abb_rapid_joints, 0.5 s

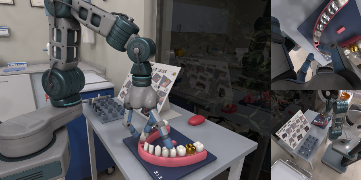R joints -36 86 3 123 0 54 34, 390 -138 95, 0 0 -100, 10 -99 0, 160, tips 0 -126 136, 22 0 158, 0 125 137, -22 0 158. Torso joints 590. Base. Camera 143 -542 383, 46 83 -30, 87 -49 0
MoveAbsJ [-35.8,86.2,3.2,122.5,-0.1,53.9,33.9], vmax, fine, tool0;
g_MoveTo 160.4;
Set_thumb [0.0,-125.9,135.8];
Set_index [22.2,0.0,157.9];
Set_middle [0.0,125.0,136.6];
Set_ring [-22.2,0.0,157.6];
Set_torso [589.6];
Set_base [0.0,0.0,0.0];

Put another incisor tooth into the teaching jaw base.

MoveAbsJ [-49.4,83.2,-6.0,132.9,0.0,53.2,52.7], vmax, fine, tool0;
Set_middle [0.0,125.3,136.1];
Set_ring [-22.3,0.0,158.2];
